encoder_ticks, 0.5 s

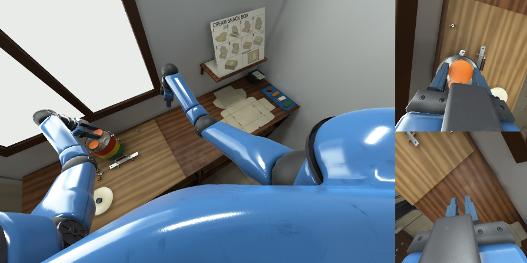R joints -18 47 61 10 -101 -58, 669 15 317, 6 20 -98, 98 -20 1, 20. L joints 32 43 56 20 -103 -100, 608 461 255, 11 -33 -94, -95 -32 0, 57. Torso joints 825. Base. Camera 95 -16 933, 48 -13 -87, -25 -97 0
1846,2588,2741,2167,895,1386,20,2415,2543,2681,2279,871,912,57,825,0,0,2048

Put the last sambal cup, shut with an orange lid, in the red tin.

1846,2588,2739,2167,895,1386,20,2417,2538,2651,2279,909,898,47,825,0,0,2048
